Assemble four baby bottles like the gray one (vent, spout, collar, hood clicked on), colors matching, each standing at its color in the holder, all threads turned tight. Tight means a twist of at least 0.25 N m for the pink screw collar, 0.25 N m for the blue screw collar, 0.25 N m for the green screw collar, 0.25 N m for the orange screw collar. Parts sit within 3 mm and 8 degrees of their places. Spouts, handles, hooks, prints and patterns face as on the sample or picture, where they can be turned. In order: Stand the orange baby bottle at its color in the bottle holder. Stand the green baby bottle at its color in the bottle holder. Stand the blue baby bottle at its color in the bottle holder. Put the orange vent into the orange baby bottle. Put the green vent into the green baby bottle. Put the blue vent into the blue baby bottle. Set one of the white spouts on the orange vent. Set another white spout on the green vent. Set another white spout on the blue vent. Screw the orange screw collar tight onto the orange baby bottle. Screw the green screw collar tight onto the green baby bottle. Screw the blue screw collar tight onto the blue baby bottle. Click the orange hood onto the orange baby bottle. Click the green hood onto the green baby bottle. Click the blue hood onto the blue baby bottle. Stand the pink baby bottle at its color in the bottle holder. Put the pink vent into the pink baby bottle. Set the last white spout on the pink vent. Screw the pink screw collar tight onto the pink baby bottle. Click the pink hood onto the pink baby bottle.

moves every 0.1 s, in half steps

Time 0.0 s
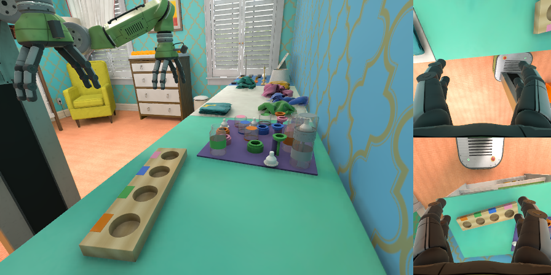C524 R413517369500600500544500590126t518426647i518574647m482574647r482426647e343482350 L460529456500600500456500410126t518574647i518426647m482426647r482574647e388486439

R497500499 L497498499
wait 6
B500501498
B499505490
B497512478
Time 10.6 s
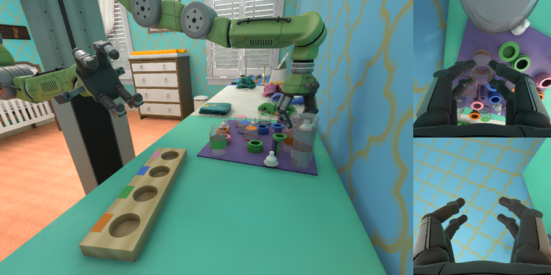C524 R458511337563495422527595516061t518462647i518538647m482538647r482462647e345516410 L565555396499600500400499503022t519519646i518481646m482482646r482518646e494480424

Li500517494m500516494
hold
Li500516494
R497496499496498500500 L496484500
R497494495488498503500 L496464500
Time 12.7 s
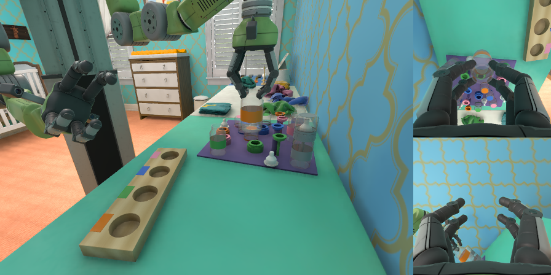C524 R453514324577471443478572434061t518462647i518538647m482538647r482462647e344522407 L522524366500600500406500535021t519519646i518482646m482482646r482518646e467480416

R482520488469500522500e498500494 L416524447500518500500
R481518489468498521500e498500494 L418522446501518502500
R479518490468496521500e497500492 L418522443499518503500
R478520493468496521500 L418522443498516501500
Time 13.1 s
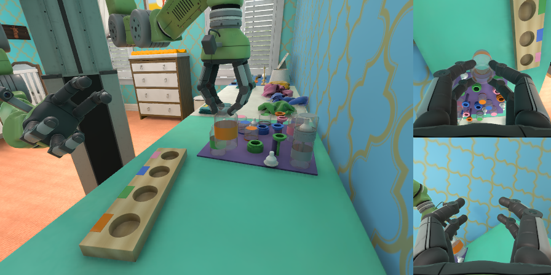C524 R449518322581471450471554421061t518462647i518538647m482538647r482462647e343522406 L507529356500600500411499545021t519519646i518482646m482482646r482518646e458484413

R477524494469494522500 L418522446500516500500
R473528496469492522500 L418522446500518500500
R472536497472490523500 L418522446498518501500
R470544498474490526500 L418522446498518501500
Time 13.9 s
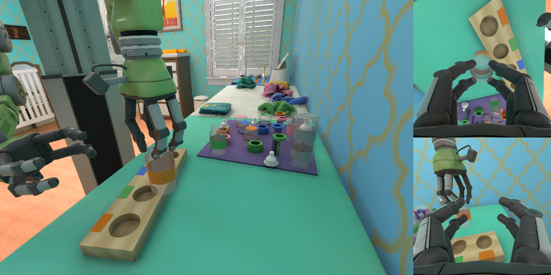C524 R437539321596491473474509404061t518462647i518538647m482538647r482462647e341522403 L471540331500600501426499568021t519519646i518481646m482482646r482518646e445488403

R462574511490484533500e496500493 L421520448498516501500
R461574513495484532500 L426520452498516501500
R467562515496486527500 L439516461498514501500
R475546514499490520500 L457510473500510500500
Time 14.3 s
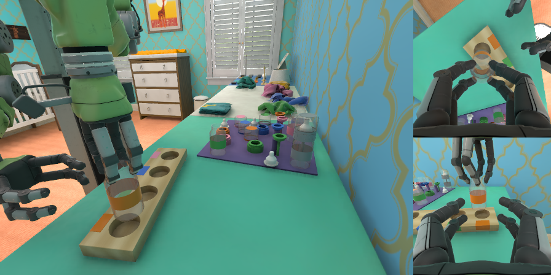C524 R430554324598510483483500402061t518462647i518538647m482538647r482462647e340522402 L456544321499600501434499575021t519519646i518481646m482482646r482518646e439488397

R487526509500494512500 L474504486
L490500495
R498500501499500503500
L502498503498500501500
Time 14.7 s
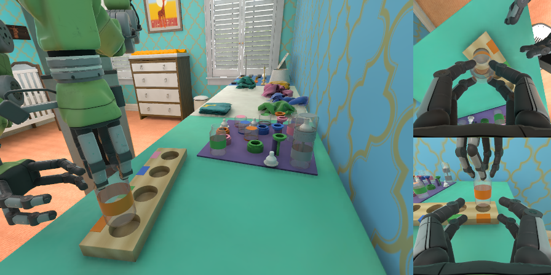C524 R428557324598514485484500401061t518462647i518538647m482538647r482462647e339522402 L454545320500600501435499576021t519519646i518481646m482482646r482518646e438488395

hold
hold
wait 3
R502500503 L502500503
hold
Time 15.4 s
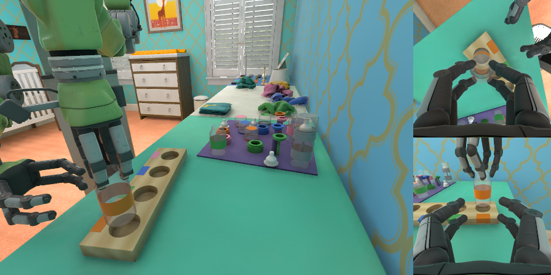C524 R429557324598514484484500401061t518462647i518538647m482538647r482462647e339522402 L455545320499600500435499576021t519519646i518481646m482482646r482518646e438488395

R501498502
Li501516494m501515495r501484494
Li501516494m501515495r501484494
Li501516494m501515495r501484494
L501504502499500498500i501516494m501515495r501484494
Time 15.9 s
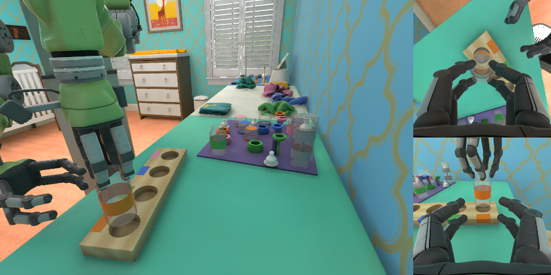C524 R429557324598514484484500401061t518462647i518538647m482538647r482462647e339522402 L455545320499600500435499576021t519519646i518481646m482482646r482518646e438488395

L501512502i501516494m501515494r501484493
L499524503i501516494m501515494r501484493
L499528503i501516494m501515495r501484494
L499530503t499490496i501516494m501515495r501484494
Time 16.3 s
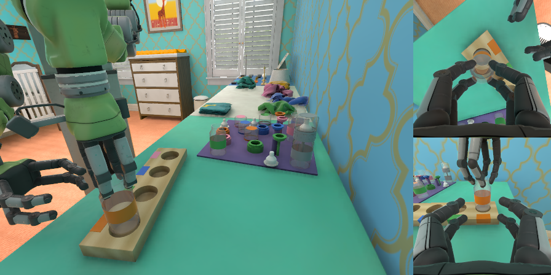C524 R429557324598514484484500401061t518462647i518538647m482538647r482462647e339522402 L455550320500600500435500576021t519519646i518481646m482482646r482518646e438490395

L499526503i501516494m501514495r501484494
L499522503i501516494m501515494r501484494
L498514501i501516494m501515494r501484494
L500506500i501516494m501515494r501484494
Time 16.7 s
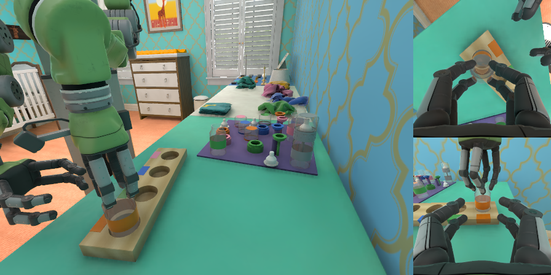C524 R429557324598514484484500401061t518462647i518538647m482538647r482462647e339522402 L455555320500600500435500576021t519519646i518481646m482482646r482518646e438491396

Li501516494m502515494r501484494
L499498503i501516494m502515495r501484494
Li502516494m502515495r502484494
L499498503t500493497i501512496m501510496r501489496
L499496503t500498499i500503499m500503499r500497499
L499494503t500501500i500499500m500499500r500501500
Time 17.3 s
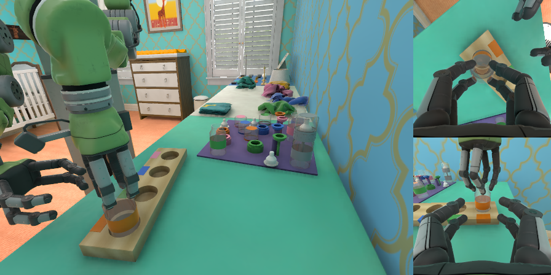C524 R429557324598514484484500401061t518462647i518538647m482538647r482462647e339522402 L455555320500600500435500576022t519519646i518481646m482482646r482518646e438492396

Lt500501500i500499500m500499500r500501500
Lt500502500i500498500m500498500r500502500
Lt500502500i500498500m500498500r500502500
Lt500506500i500494500m500493500r500507500
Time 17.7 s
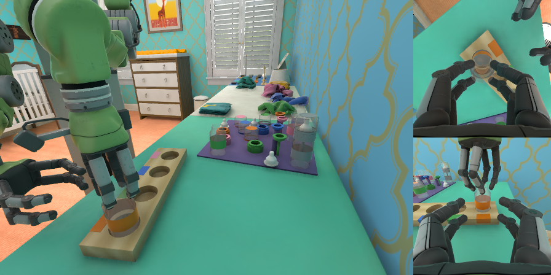C524 R429557324598514484484500401061t518462647i518538647m482538647r482462647e339522402 L455554320500600500435500576026t519521646i518479646m482479647r482521646e438492396

Lt500507500i500493500m500492500r500507500
Lt500505500i500495500m500494500
L501494502m500498500r500502500
L501474502t500500501
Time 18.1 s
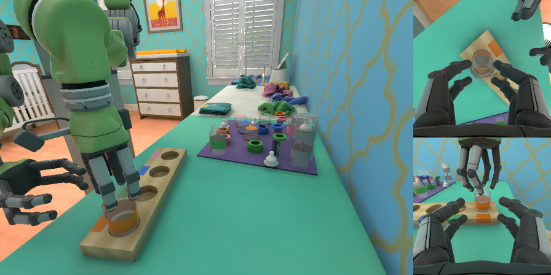C524 R429557324598514484484500401061t518462647i518538647m482538647r482462647e339522402 L455554320500600500435500576039t519528646i518473647m482472647r482527646e438491396

L504454509
L519444533
L536452560
L549472580
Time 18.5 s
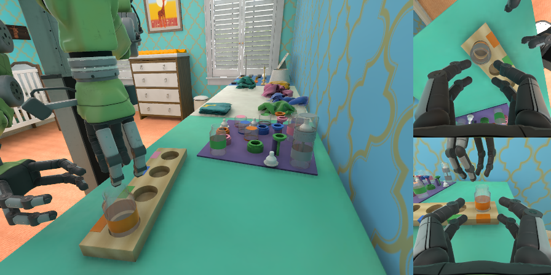C524 R429557324598514484484500401061t518462647i518538647m482538647r482462647e339522402 L458545324500600500435500576039t519528647i518473647m482473647r482527646e439490401

L556492590
Re501498497 L559502595e512528563
L559502595e509526561
L559502595e508520559
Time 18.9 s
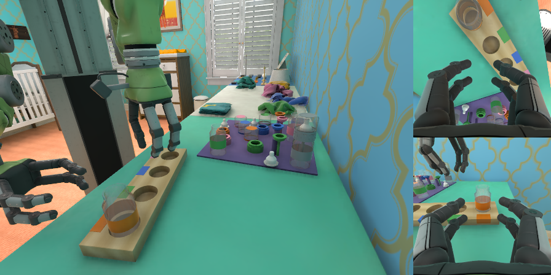C524 R429557325598514484484500401061t518462647i518538647m482538647r482462647e340522402 L469543342500600499435501576039t519528647i518473647m482473647r482527646e441495415

Re502504499 L558502593e505518556
L559504595
L559504595
L559502595
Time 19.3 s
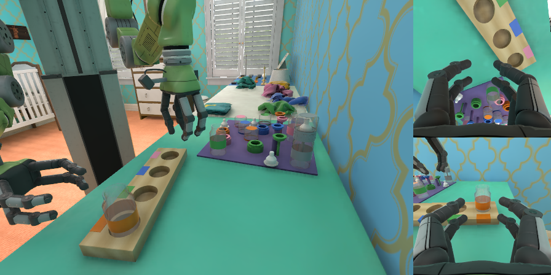C524 R429557324598514484484500401061t518462647i518538647m482538647r482462647e339522402 L484544364500600499435500576039t519528647i518473647m482473647r482527646e442499427

L559502595
L558502593
L557502592
L555504588
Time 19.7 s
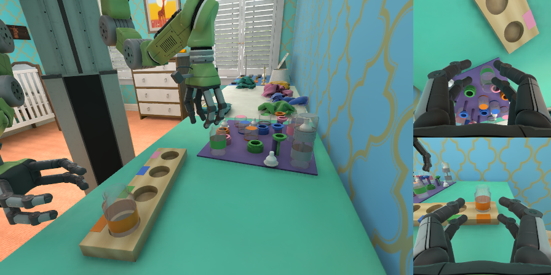C524 R429557325598514484484500401061t518462647i518538647m482538647r482462647e340522402 L496544383500600499435500576039t519528647i518473647m482473647r482527646e442501435

L549508580
L535516558
Re500498500 L520520535e503520508
L507514515
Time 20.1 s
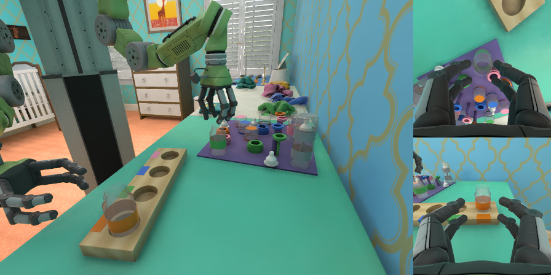C524 R429557325598514484484500401061t518462647i518538647m482538647r482462647e340522402 L504547396499600499435500576039t519528647i518473647m482473647r482527646e443503439

L500504504
hold
hold
L498498501
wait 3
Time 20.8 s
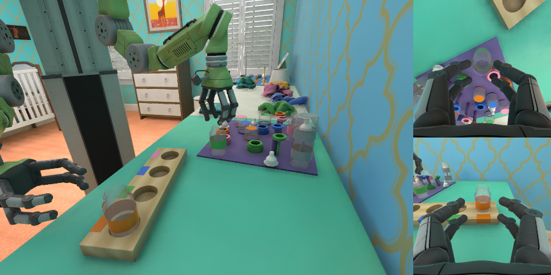C524 R429557325598514484484500401061t518462647i518538647m482538647r482462647e340522402 L504548396500600500435500576039t519528647i518473647m482473647r482527646e443504439

hold
hold
L497498499
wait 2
L498502501
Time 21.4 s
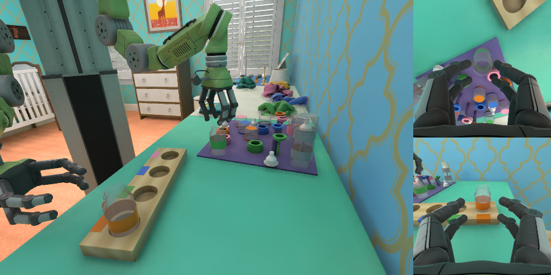C524 R429557325598514484484500401061t518462647i518538647m482538647r482462647e340522402 L504548396500600500435500576039t519528647i518473647m482473647r482527646e443504439

L497516502
L497530502500502500500t500496500i500503500m500503500r500498500
L498532504t500494500i500505500m500505500r500496500
L499526503m500505500r500496500
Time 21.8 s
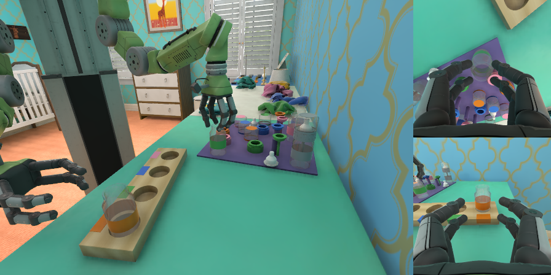C524 R429557325598514484484500401061t518462647i518538647m482538647r482462647e340522402 L504554396500600500436500577032t519523647i518475647m482476647r482525646e442506439

L498514501t500494500i500505500m500505500r500496500
Lt500494500i500505500m500505500r500496500
Lt500494500i500505500m500505500r500496500
Lt500500499i500505500m500500499r500496500
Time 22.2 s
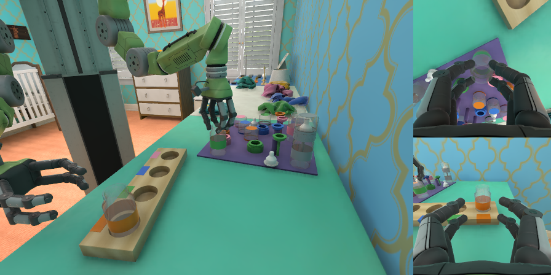C524 R429557325598514484484500401061t518462647i518538647m482538647r482462647e340522402 L504555396500600500436500577023t519519647i518479647m482479647r482521646e442507440

Li500500499r500496500
Lt499496499i500503499m500504499r500498500
Lt499490497i500509497m500511497r500493497
Lt500487496i500515495m500517495r500487495
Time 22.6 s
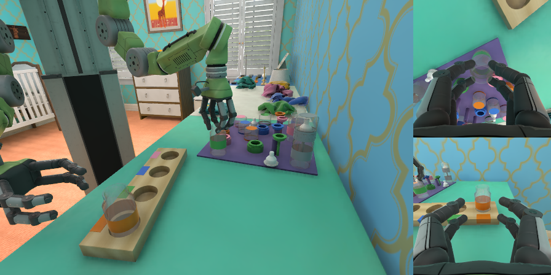C524 R429557325598514484484500401061t518462647i518538647m482538647r482462647e340522402 L504555396500600500436500577022t518518647i518480646m482479646r482520647e442507440

Lt500490497i500513496m500514496r500489496
Lr500490497
L498494501
L495478496m500512496
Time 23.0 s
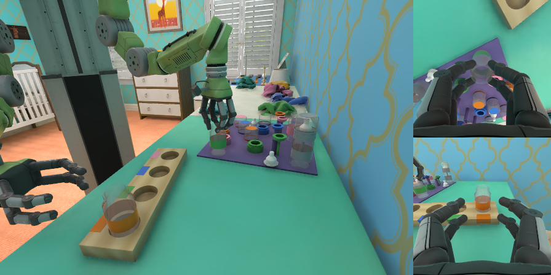C524 R429557325598514484484500401061t518462647i518538647m482538647r482462647e340522402 L504555396500600500436500577020t519517647i518481646m482481646r482519646e442507440

L487460487
L468456466
L449464443
L435476425
